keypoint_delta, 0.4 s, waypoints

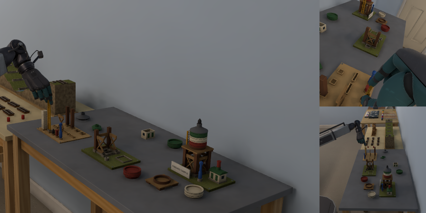R -407 542 1845, 26 94 22, 63 1 -78, 4, tips 15 32 122, 15 66 123, 6 37 87, -8 31 78, -18 32 70. Base. Camera 678, 1 28 96, 100 -5 0

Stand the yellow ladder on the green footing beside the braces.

R500500500503499497497499504t502517495i503485497m500497494r500498494l502499494
